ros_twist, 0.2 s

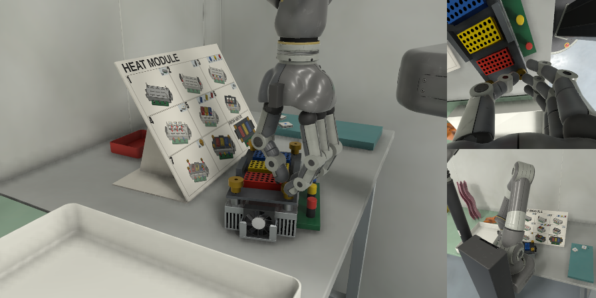R 263 247 113, 0 -1 -100, -99 -16 0, 4, tips 0 -17 175, 30 17 178, 0 11 176, -30 17 178. Base. Camera -67 699 361, 69 -64 -35, -68 -73 0

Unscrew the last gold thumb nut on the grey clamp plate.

twist: {linear: {x: -0.002, y: 0.002, z: 0.000}, angular: {x: 0.00, y: -0.03, z: -2.00}}
gripper: {position: 0.005}
thumb: {thumb_x: 0.000, thumb_y: -0.017, thumb_z: 0.002}
index: {index_x: 0.000, index_y: 0.000, index_z: 0.000}
middle: {middle_x: 0.000, middle_y: 0.028, middle_z: 0.009}
ring: {ring_x: 0.000, ring_y: 0.000, ring_z: 0.000}
cmd_vel: {linear: {x: 0.000, y: 0.000}, angular: {z: 0.00}}
